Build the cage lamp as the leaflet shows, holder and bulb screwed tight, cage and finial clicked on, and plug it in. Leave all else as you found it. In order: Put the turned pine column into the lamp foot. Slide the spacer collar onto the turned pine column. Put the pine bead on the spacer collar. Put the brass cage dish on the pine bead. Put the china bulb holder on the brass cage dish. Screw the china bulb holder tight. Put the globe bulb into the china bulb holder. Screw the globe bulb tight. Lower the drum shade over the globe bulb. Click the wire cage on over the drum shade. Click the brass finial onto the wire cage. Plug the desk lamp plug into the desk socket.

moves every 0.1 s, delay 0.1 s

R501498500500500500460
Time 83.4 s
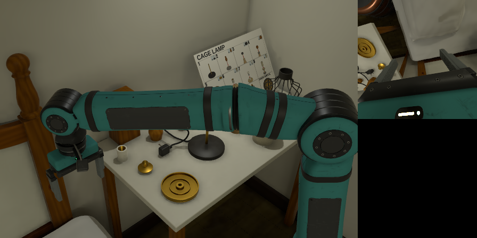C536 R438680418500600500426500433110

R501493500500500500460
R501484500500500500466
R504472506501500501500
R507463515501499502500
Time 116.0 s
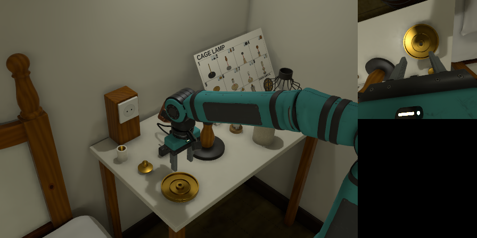C536 R503715473500600500425500433057

R498531493
R500517498
hold
hold
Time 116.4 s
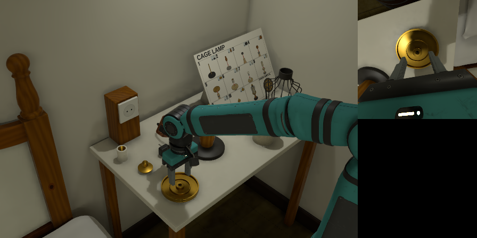C536 R502725470500600500425500434057

hold
R501507499500500500483
R501516499
R501523499
R501522499
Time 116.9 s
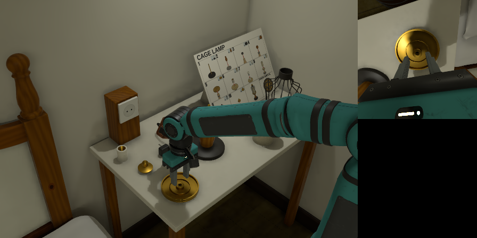C536 R502729470500600500425500434040

R501515499
hold
hold
hold
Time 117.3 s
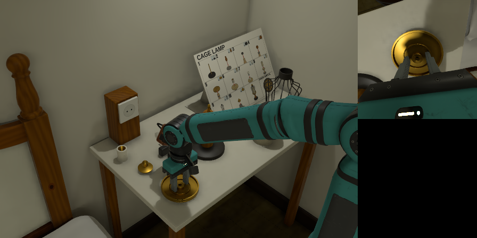C536 R502734470500600500425500434040

R500499500500500500460
hold
hold
hold
R501497499
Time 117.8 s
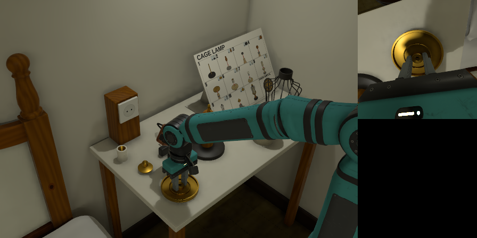C536 R502734470500600500425500434027

R501490499
R501479499
R501462500
R501447501
R503437505
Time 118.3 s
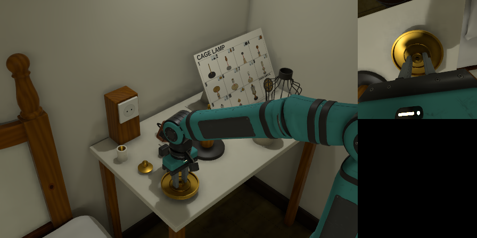C536 R502728470500600500425500434027

R505433510
R509435518
R513437526
R518443534
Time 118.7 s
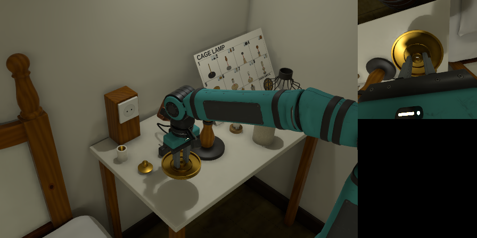C536 R503707473500600500425500434027

R521449541
R524457547
R526463552
R528466554
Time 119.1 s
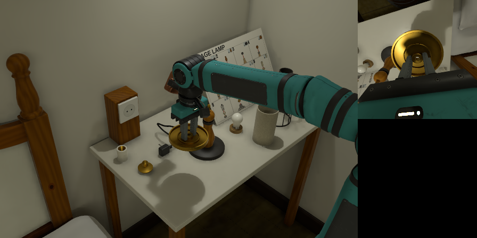C536 R511688488500600499425499434027

R529468555
R528468556
R528471555
R526486551
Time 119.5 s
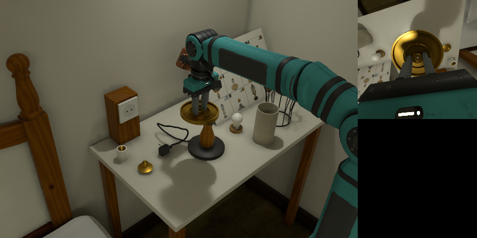C536 R519678504500600499425499434027

R523502544
R515517529
R508521515
R502516504
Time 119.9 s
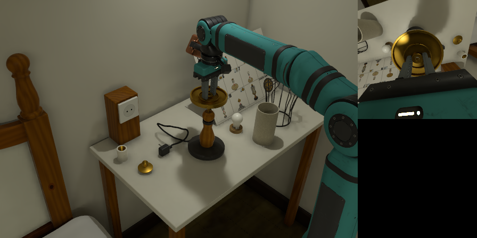C536 R527676520500600499425499434027

R500507499501500500500
R500501499
hold
hold
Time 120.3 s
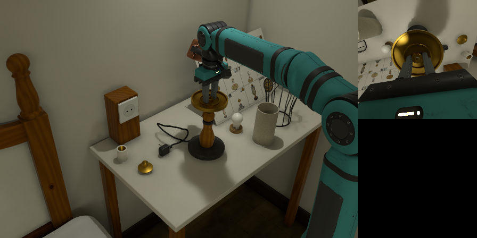C536 R527681521500600500425500434027

hold
hold
R500503498
R500507498
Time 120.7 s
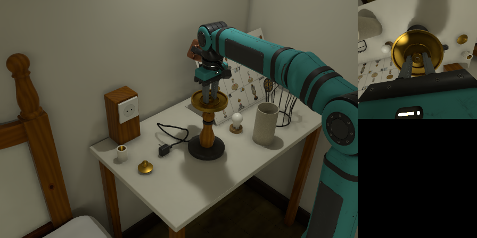C536 R527681521500600500425500434027

R500511499
R500511499
R500512499
R500514499500500500500
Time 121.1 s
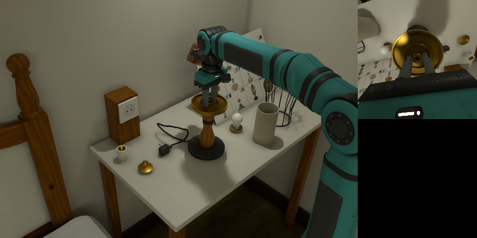C536 R527686521500600500425500434027

R500515499
R500514499
R500508499
hold
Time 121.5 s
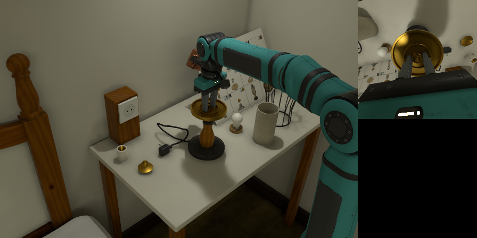C536 R527691521500600500425500434027

hold
hold
hold
R501500499500500500514
R501500499500500500513
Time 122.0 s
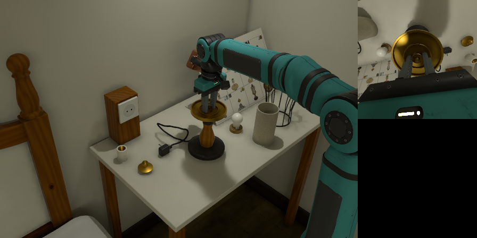C536 R527691521500600500425500434037

hold
R500499499
R500494499
R500486499
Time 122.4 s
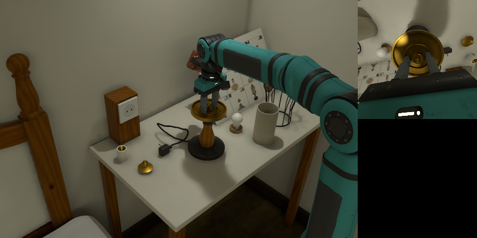C536 R527691521500600500425500434040

R497473498500498500500
R491459497500494500500
R478455495500486500500
R462462492500475500500
